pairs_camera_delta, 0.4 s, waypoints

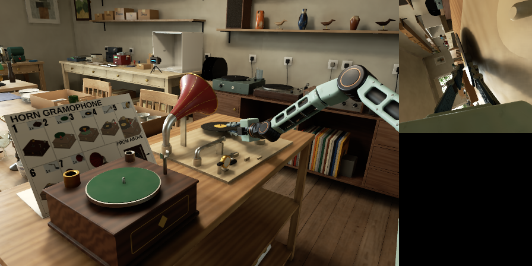R 151 -22 1378, -44 -6 90, 10 99 11, 20. Base. Camera 1291, 2 -94 -33

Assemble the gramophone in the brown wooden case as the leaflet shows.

position x=+0 y=-3 z=-1 rotation rx=+2.2 ry=-0.4 rz=+1.3 grip=-6 | base forward=+0 left=+0 turn_left=+0.0
